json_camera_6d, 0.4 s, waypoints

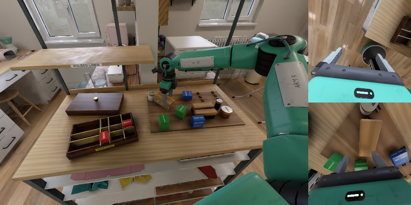R 77 -27 728, 3 78 63, 48 -56 67, 75. L -581 104 303, 0 77 63, 92 -24 30, 110. Base. Head -23 39. Camera 540, 0 -77 -63
{"right": {"position": [0.077, -0.027, 0.728], "rotation": [-0.877, -0.282, 0.388, 0.479, -0.561, 0.675], "gripper": 0.075}, "left": {"position": [-0.581, 0.104, 0.303], "rotation": [-0.385, -0.583, 0.715, 0.923, -0.243, 0.298], "gripper": 0.110}, "base": [0.000, 0.000, 0.000], "head": [-0.395, 0.682]}

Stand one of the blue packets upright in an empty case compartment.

{"right": {"position": [0.145, -0.070, 0.771], "rotation": [-0.883, 0.164, 0.440, 0.257, -0.615, 0.746], "gripper": 0.075}, "left": {"position": [-0.581, 0.104, 0.302], "rotation": [-0.385, -0.584, 0.715, 0.923, -0.243, 0.298], "gripper": 0.110}, "base": [0.000, 0.000, 0.000], "head": [-0.394, 0.682]}
